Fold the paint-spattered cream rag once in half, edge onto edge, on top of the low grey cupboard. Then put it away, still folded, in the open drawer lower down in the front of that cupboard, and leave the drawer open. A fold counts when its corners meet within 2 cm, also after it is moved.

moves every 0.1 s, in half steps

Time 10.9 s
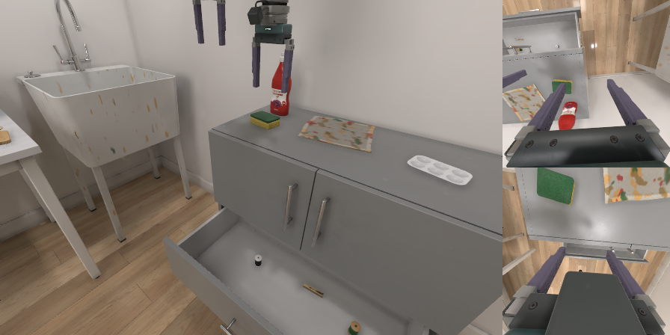C532 R516535408500600500579500439080e506475353 L473512446500600500421500561080e430455481

hold
R508496503500502500500 L504500501497496500500
R519488508500508500500 L509502501494488501494
R531480515500514500500 L515504503492480501500
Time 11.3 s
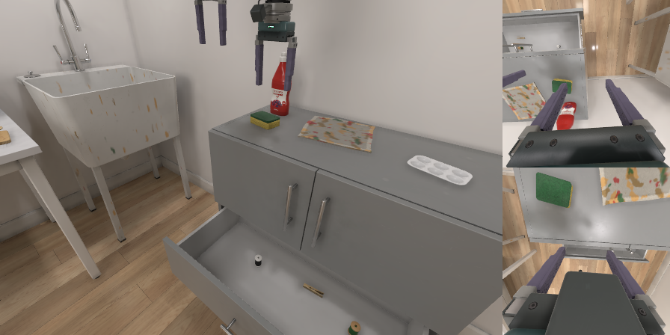C532 R518533409500600500577500436080e507475354 L474512446500600497418501557074e430455481

R542476517500518500500 L519506504486472502497
R551472521500520500500 L522504503483468503500
R556468525500520500497 L523500502483468503497
R554468523500520500500 L526494498484468501500
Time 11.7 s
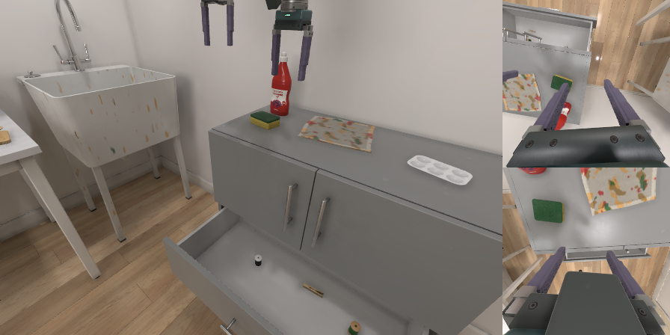C532 R529527414500600500567500426080e511475360 L479512446499599486407505536068e429457480

R551470521500522500500e528482529 L525490493484466501497
R548472519500522500500e528478527 L521486490485466504500
R546474518500520500496e526478526 L522482489485466504497
R545474519500520500500e524482529 L522480489484468501500
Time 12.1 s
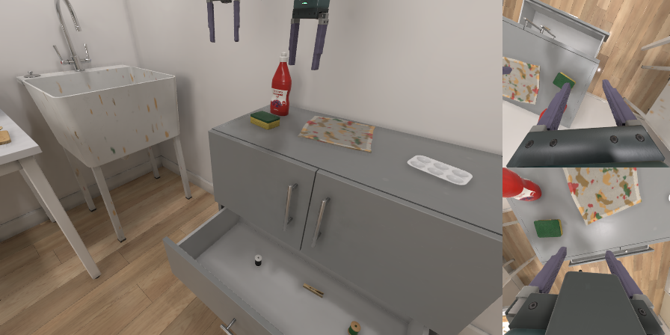C532 R539521418499600500555500416076e516471367 L484509444502597475401505512062e430457479

R549472520500522497500e525476530 L524478487484468501497
R551472521500522497500e524472532 L525476486483466503500
R551472521500520500500 L525474486483466503497
R549472520500520500500 L522474486484468501500
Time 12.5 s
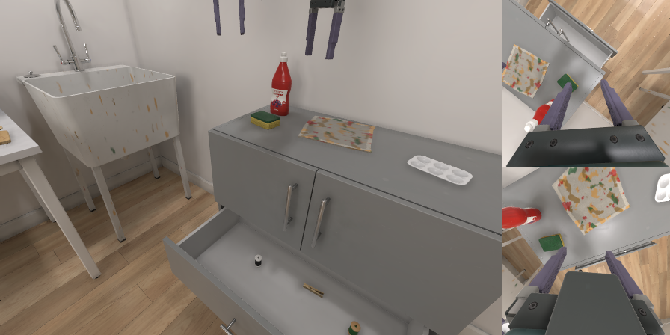C532 R550515422499600500541500409076e521466374 L489504442508593465401503487056e431457478

R547472520501520498500 L522476486486470502500
R539476518501516498500 L519480487489474502500
R532482513500512500500 L516484491489480502500
R517490507500508500500 L508492496494488501500
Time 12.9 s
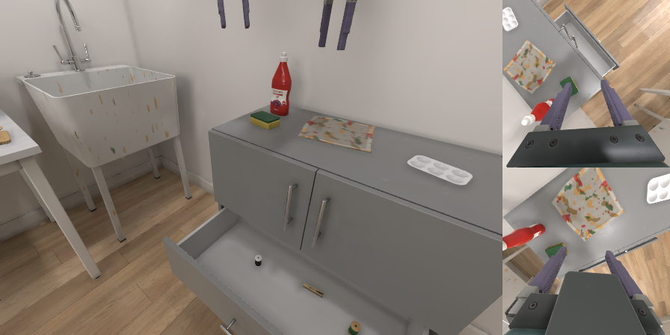C532 R557511425499600500531500405076e524462382 L492500439513590459404500470056e432457477

R508496503 L504496498
hold
hold
hold
E490505
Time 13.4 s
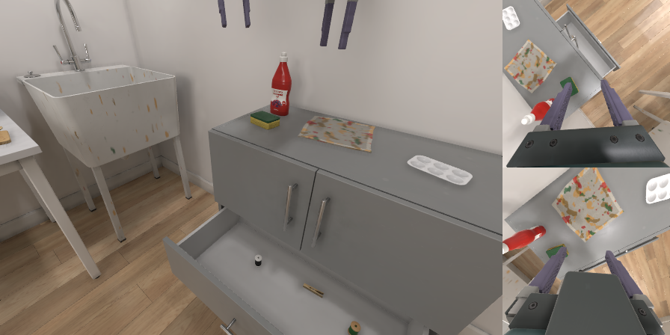C532 R558511425500600500530500405076e524461383 L492500439513590459405500469056e432457477

E465519
E431537
E400554
E381565
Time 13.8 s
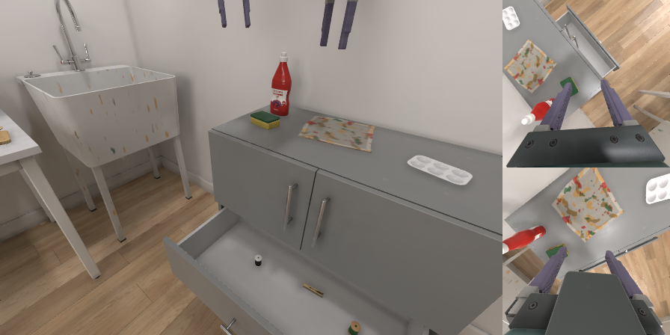C532 R558511425500600500530500405076e524461382 L492500439513590459405500469056e432457477

E379566
E396556
E430538
hold
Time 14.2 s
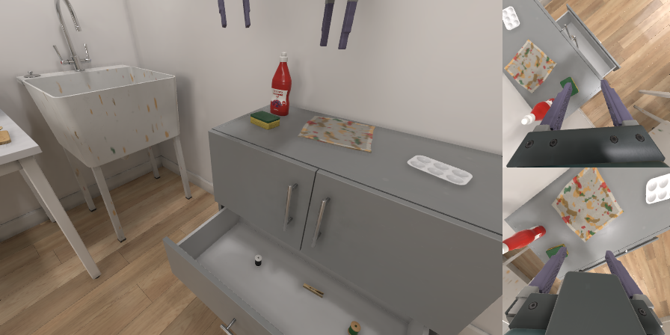C532 R558511425500600500530500405076e524461382 L492500439513590459405500469056e432457477

hold
hold
hold
hold
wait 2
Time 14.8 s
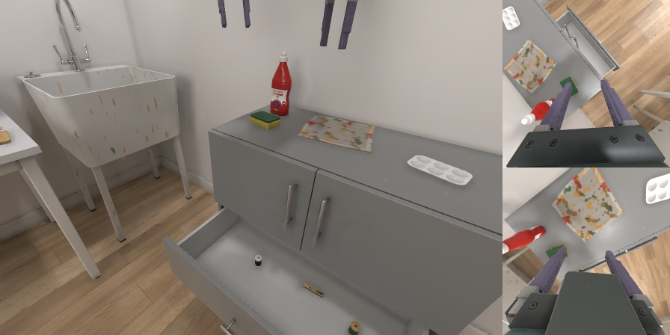C532 R558511425500600500530500405076e524461382 L492500439513590459405500469056e432457477

R500504500 L500504500
R500510500e500512500 L500512500e498510502
R500522500e500524500 L500522500e498522502
R500532500e502534500 L500530500e500532502
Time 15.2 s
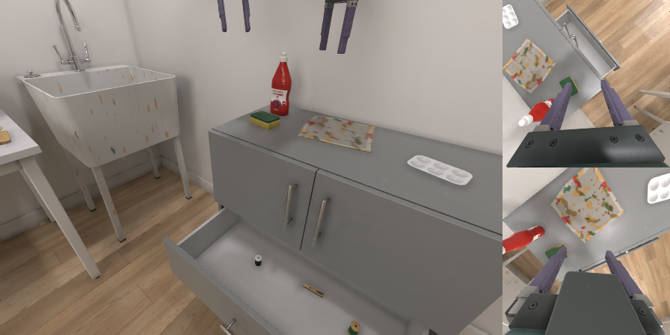C532 R558514425500600500530500405076e524464383 L492503439513590459405500469056e432460477

R500540500e500540500 L500538500e500540502
R500548500e500546500 L500550500e498548500
R500556500e498550500 L498558500e498552498
R500554500e498548500 L500554500e498550498
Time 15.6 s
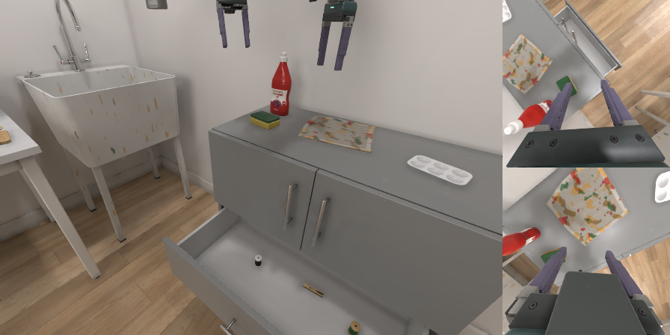C532 R558525425500600500530500405076e524473382 L492514439513590459405500469056e432469477

R500546500e500544500 L500546500e498544500
R500542500e500542500 L500542500e500542500
R500540500e500542500 L500540500e500542500
R500542500e500542500 L500542500e500544500
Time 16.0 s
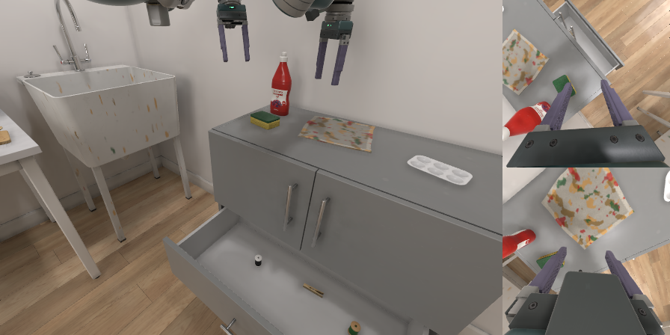C532 R558534425500600500530500405076e524482382 L492523439513590459405500469056e432479477

R500544500e500542500 L500544500e500542500
R500542500e500542500 L500542500e500542500
R500540500e500542500 L500540500e500540502
R500542500e500544500 L500542500e500542500
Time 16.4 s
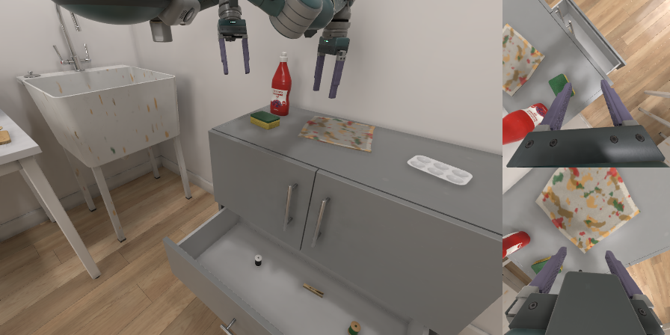C532 R558543425500600500530500405076e524491382 L492532439513590459405500469056e432487477

R500540500e500542500 L500540500e500542500
R498540500e500542500 L500540500e500542500
R500542500e500542500 L500542500e500542500
R500544500e500542500 L500544500e500542500
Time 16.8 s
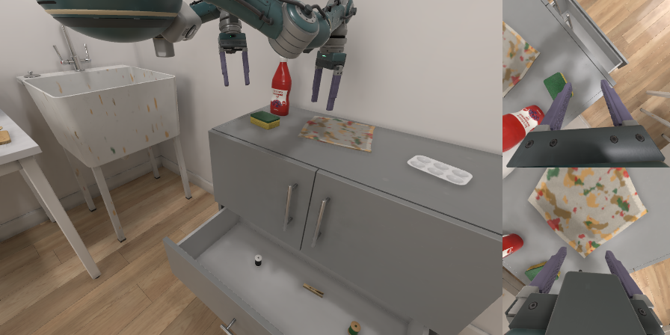C532 R558552425500600500530500405076e524500382 L492541439513590459405500469056e432496477

R500542500e500540500 L500542500e500542500
R500542500e500542500 L500542500e500542500
R500540500e500540500 L500540500e500540500
R500540500e500540500 L500538500e500540500
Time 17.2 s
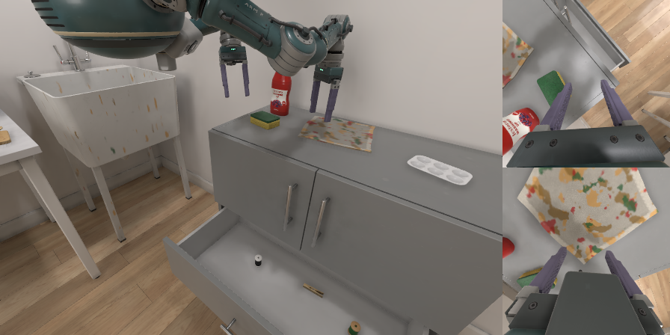C532 R558560425500600500530500405076e524509382 L492550439513590459405500469056e432505477

R500538500e500540500 L500538500e500540500
R500538500e502540500 L500538500e500540502
R500534500e502540500 L500534500e502538502
R500522500e502530500 L500524500e502530502
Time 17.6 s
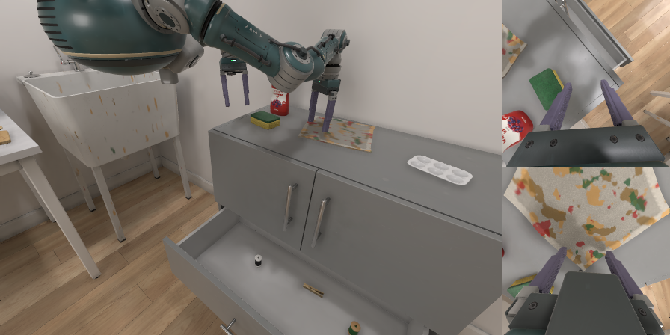C532 R558568425500600500530500405076e524517382 L492557439513590459405500469056e432513477

R500512502e502516500 L500512500
R500504500e500504500
hold
hold
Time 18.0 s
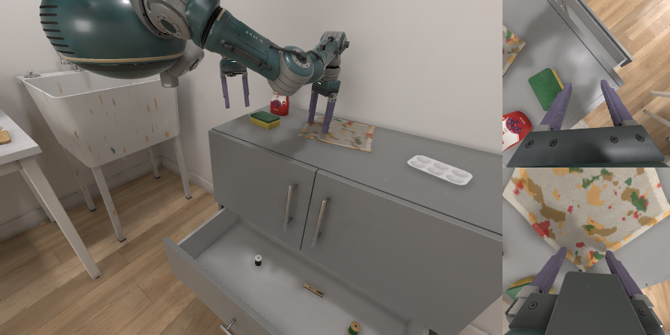C532 R558568425500600500530500405076e524519382 L492558439513590459405500469056e432515477

hold
L500502500
R502504500
R502508500
R502510502
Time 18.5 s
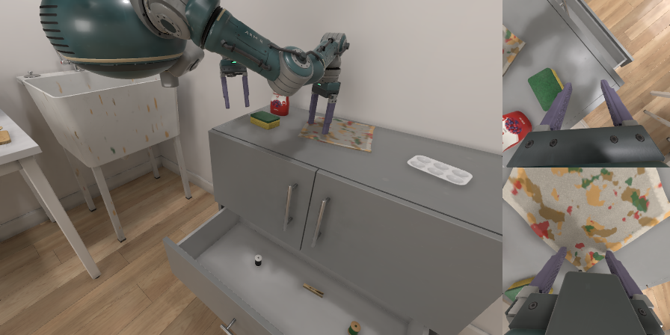C532 R558570425500600500530500405076e524519382 L492558439513590459405500469056e432515477

R502512502
R502512500500500498500
R502514498
R500514500
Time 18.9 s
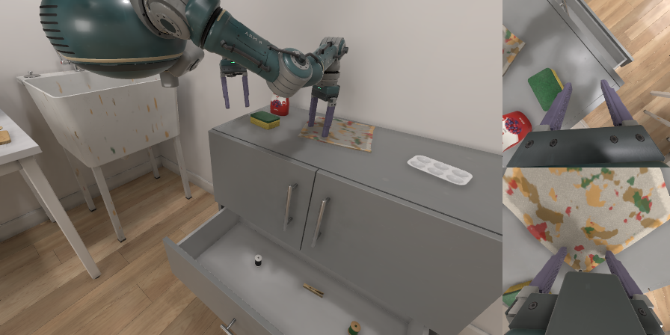C532 R558572425500600500530500405076e524520383 L492558439513590459405500469056e432515477

R500512500
R500512500
R500512500
R500512500
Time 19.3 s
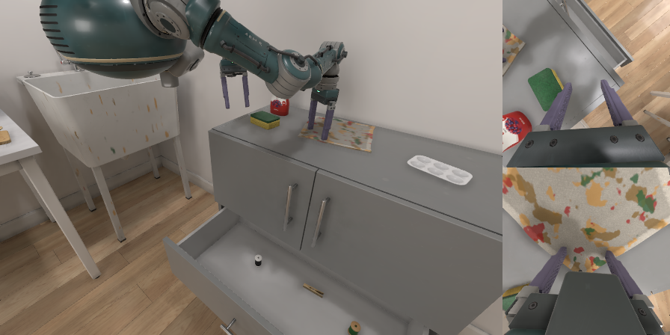C532 R558574425500600500530500405076e523521383 L492558439513590459405500469056e432515477

R500510500500500500497
R500500500
hold
hold
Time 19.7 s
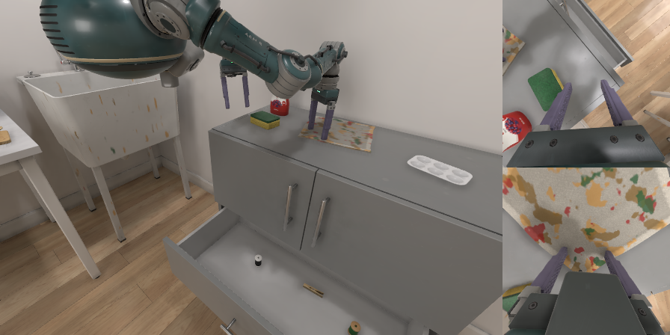C532 R558574425500600500530500405073e523521383 L492558439513590459405500469056e432515477

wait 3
R492502499
R479502497500504500500
R465504492500506500500
R454504488500506502500
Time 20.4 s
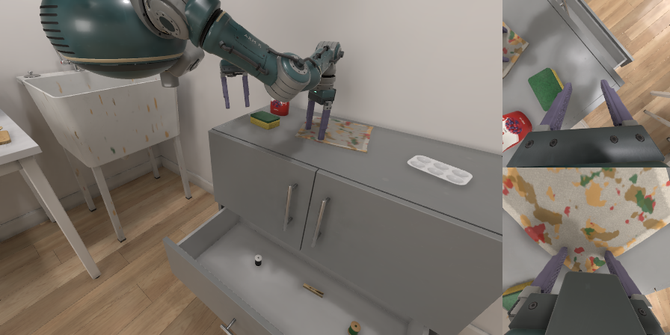C532 R555574425501600500528500404073e522523380 L492558439513590459405500469056e432515477

R448504487500508502500
R446506487498508502500
R446506487498508502500
R444504487500508502500
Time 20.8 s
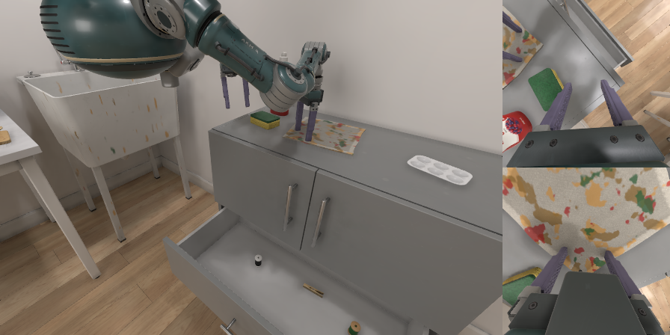C532 R545574422501600500523500403073e520526374 L493558439513590459405500469056e432515477

R442506487500508502500
R442506485498508502500
R446506487498508502500
R452506488500508502500
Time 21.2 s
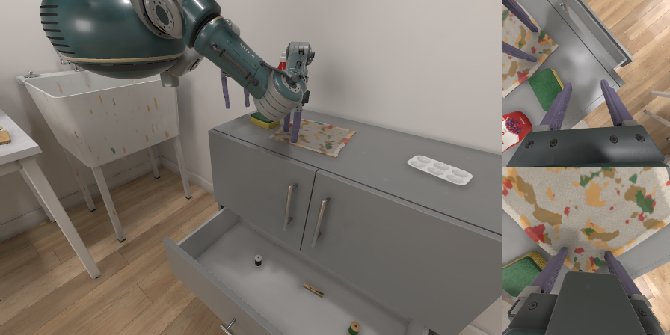C532 R534574420501600500517500401073e517529369 L493558439513590459405500469056e432515477

R463506491
R479506495
hold
R494506499
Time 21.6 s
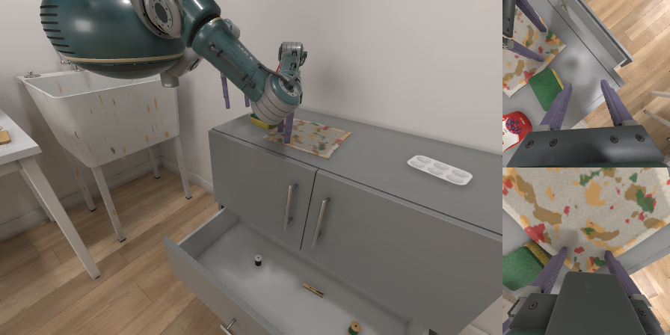C532 R530574419501600500515500401073e515530367 L493558439513590459405500469056e432515477

hold
hold
R499482494500506502500e510488497 L507504493498492496497
R503462490500510502492e521472491 L516506484493484493495
R516454480500516502500e523462479 L525508475491478491500
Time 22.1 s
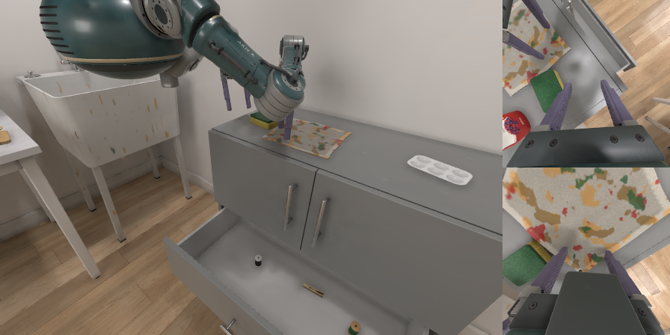C532 R530570417500600500510500401073e517528366 L495559437519588457407502462056e431517477

R526462468501522504489e520456467 L533510472491476491500
R531476462502532504500e516452454 L534510469491476491500
R533490459502536504490e511448448 L535510471491476489500
R535498455502538504500e509440446 L535508471491476489500
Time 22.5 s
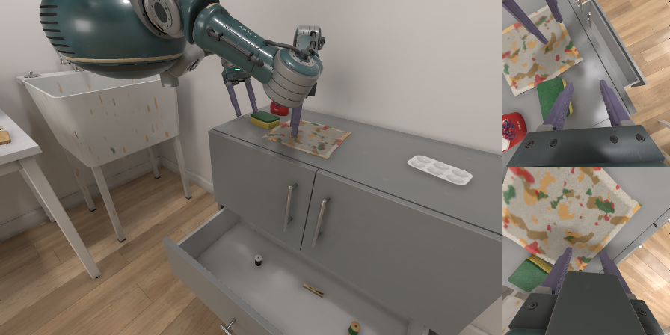C532 R536565409497600502487502401054e521518358 L502561431533584456416505446051e431521474

R538498453502538504493e504442449 L536508469491476489491
R540500450502540504500 L536510469491476489500
R538500453504538503493 L536510469491476491497
R537502455502538504500 L535510471491476491500
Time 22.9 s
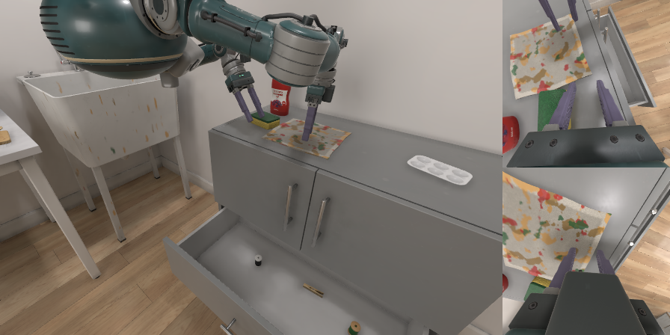C532 R545565399496600506460504408040e521507348 L509563425545578457427506432039e431526470

R535504459502538504500 L533510472491476491500
R533510461502530504500 L531514472493478491500
R531518462500522502500 L532520470495482493500
R528526466500514500500 L530526468495486495500
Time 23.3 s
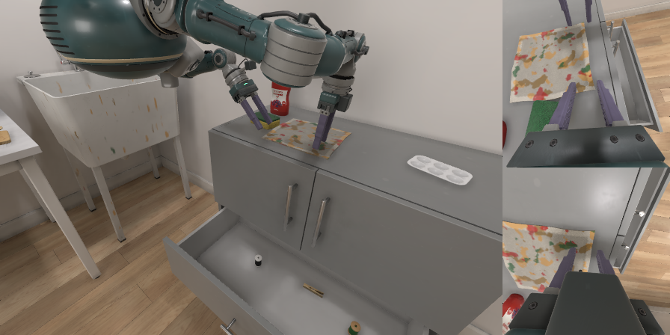C532 R552568391495600508442504419040e519507344 L516566418556573461437506422039e432530463

R521530475500508500497 L524526471497490494500
R512524486 L514518482498494496500
L503508494
R502500502500500498500
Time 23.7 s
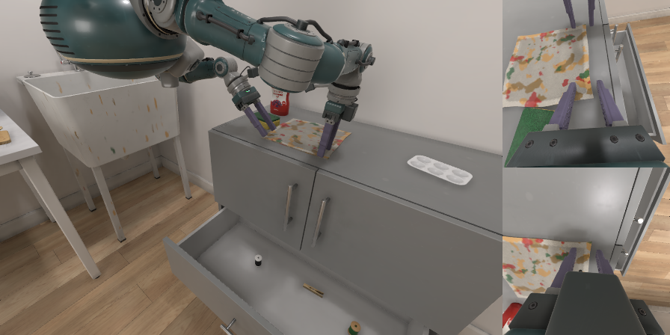C532 R554571389495599509440504420037e518508344 L519569415559572462441506420039e432532459

hold
L500500500
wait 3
R500502500 L500502500
R500504502 L500508500
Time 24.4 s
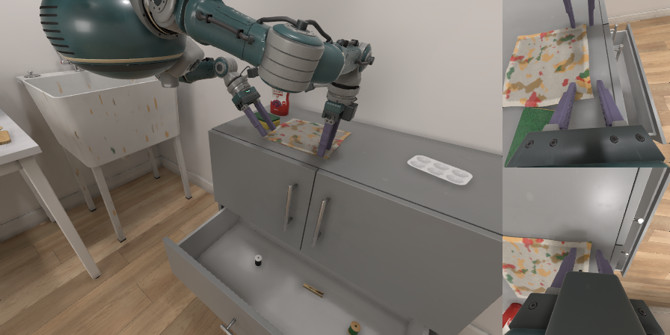C532 R554571389495600508440504420037e518508344 L519569415558572462441506420039e432532459

R501508504500500498500 L498512500502500502500
R500508502 L498512502
R500510502 L498512502
R500512500498498500500 L500512500
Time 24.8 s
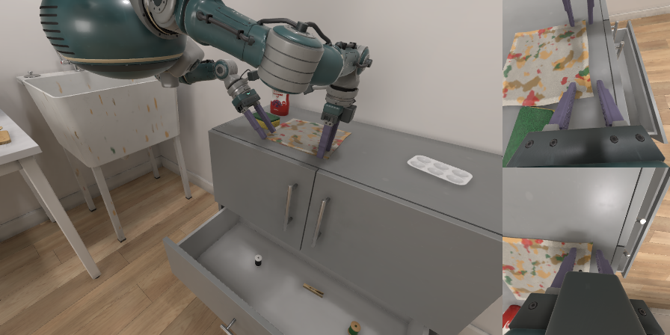C532 R554573389496600508440504420037e518509345 L518572415558572463440506420039e432532458

R500512500 L500512500
R500510500500500500500 L500510500
R500510500 L500510500
R500500500 L500500500
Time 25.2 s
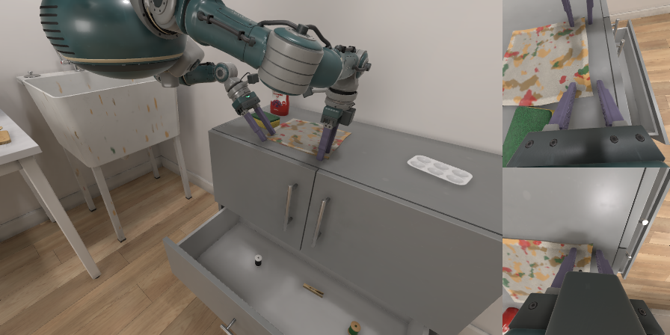C532 R554575390496600508441504420037e518510345 L518573415558572462440506420039e432533458

hold
hold
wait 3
R498500500500500500463 L498500500500500500460
hold
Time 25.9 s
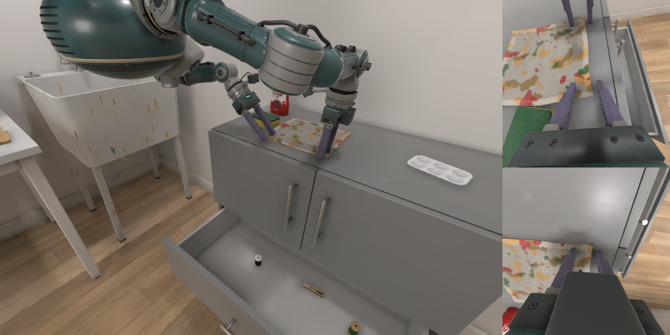C532 R554574390496600508441504420037e518510345 L518573415558572463440506420039e432533458

hold
R500502498 L500500500
hold
L500504500
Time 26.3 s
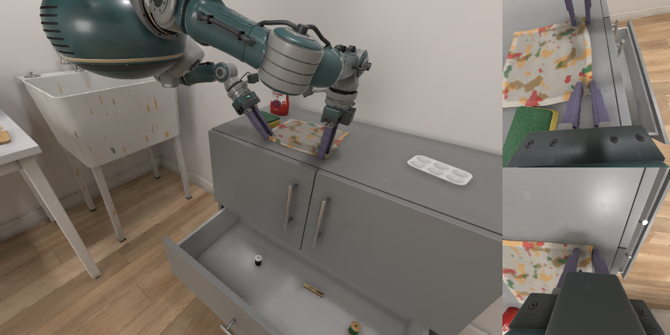C532 R554574389496600508441504420022e518510345 L518573415558572463440506420011e432533458

L500506500
R498504500 L498510498
R498506498
R498506498
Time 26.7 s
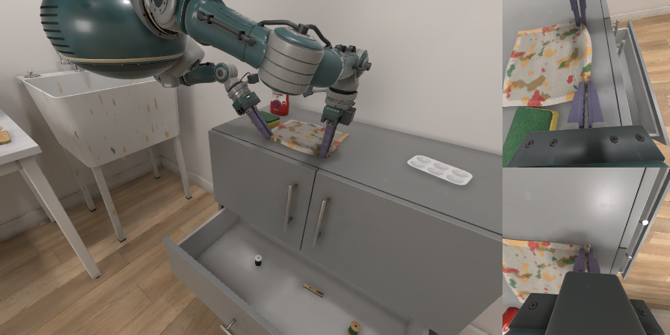C532 R554574390496600508441504420004e518510345 L519573415559572462441507420004e432533457

hold
hold
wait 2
R493486495498500502500 L493490495499506504500
R491466489497500504500 L489470489497514506500
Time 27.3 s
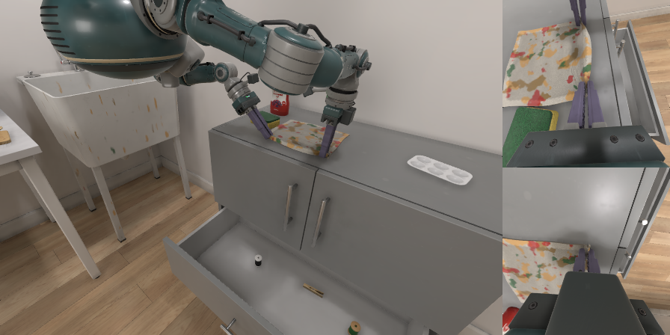C532 R554574389496600507441503420004e518509345 L518573415557572462440506421004e432533458

R488450483497500504500 L488448481495518507500
R485440480497500504500 L487438479495518507500
R481436476497500504500 L483436474497518506500
R478434473497500504500 L478434471497518504500
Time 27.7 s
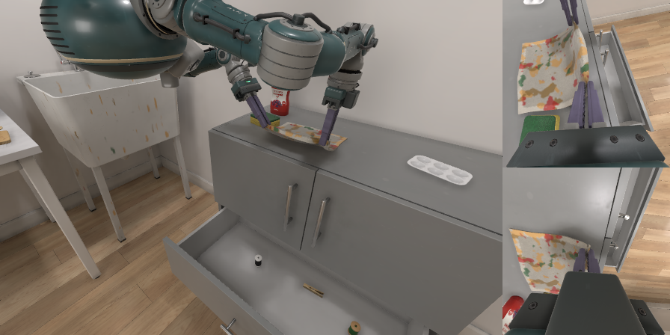C532 R551562385493600506441500420004e517507342 L515561411549573453430501429004e435528460

R478434469494500503500e492492487 L476434469497518504500
R478438469494500503500e494484487 L478436471497516504500
R481446474e496480488 L481446474496512502500
R486458482497500504500e499486494 L486460482496510502500
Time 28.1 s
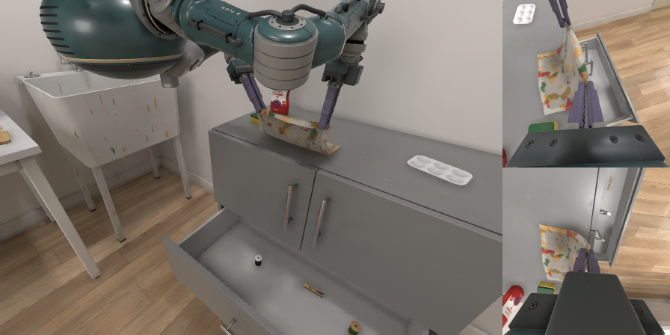C532 R546549379492600503440497420004e515505339 L511548405542573446423497437004e439523460

R491476491e502488498 L491478489
hold
R500500498
L500500500
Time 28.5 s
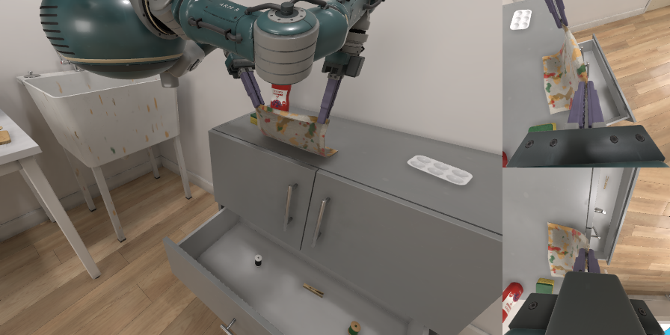C532 R545546378490599502441495420004e515504339 L510545403540573444421496439004e440522460

hold
hold
R502506502505500495500 L502504504
R503510506511502491500e482520488 L507508507500498500500
R505514507516504486500e471522480 L509512509500496500500
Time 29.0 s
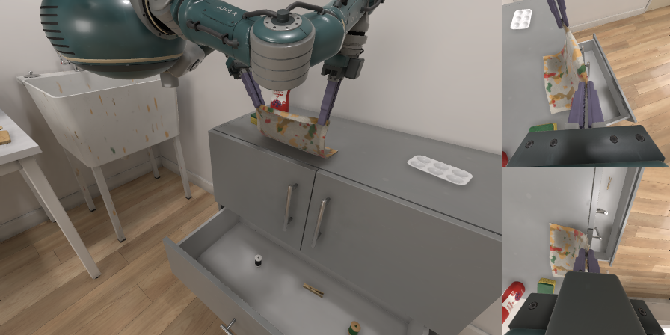C532 R546547378493600506440500420004e513506338 L510545404540573445421496438004e440522460

R507516507518504482500e465524476 L511516511500496498500
R507518507520504481500e458526473 L512516513500496498500
R507518509522504481500e455530476 L512518515500496498500
R509518511522504479500 L512516515500496498500
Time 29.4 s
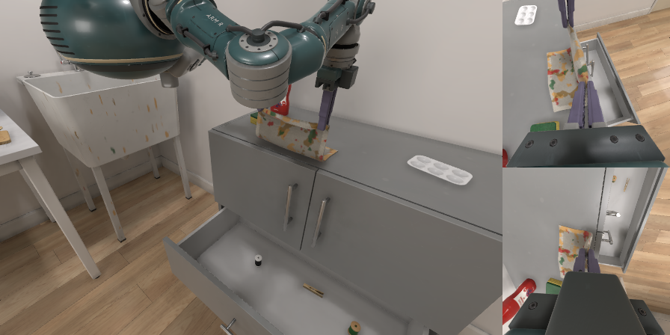C532 R547550380507598520439519423004e505511333 L513549407542573446423497436004e439523460

R512520513522504479500 L514518516500494498500
R515530520 L519530524500490498500
R522542527502502500500 L526540531499484496500
R526546533495500507500e539492521 L531548534499482494500
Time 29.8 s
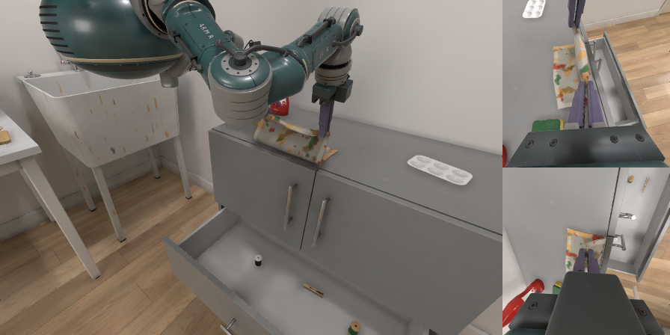C532 R550557384515595528440531426004e501516332 L517555411547572449428498431004e437525460

R526548533491500509500e548484528 L531548534499482494500e488514502
R522542527489500511500 L524542527499486496500
R517534520487500512500 L517534522
R510526515487500512500 L510528513500496498500
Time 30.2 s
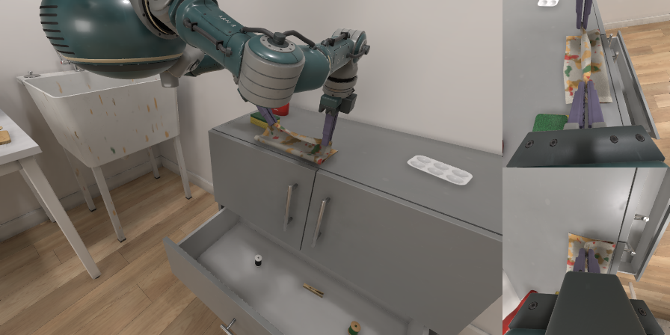C532 R555565390507598520438520424004e512511338 L522564417554570453435499424004e436527459

R507522509489500511500 L507522509
R504514503493502507500 L505514505
R502504500 L502506502
hold
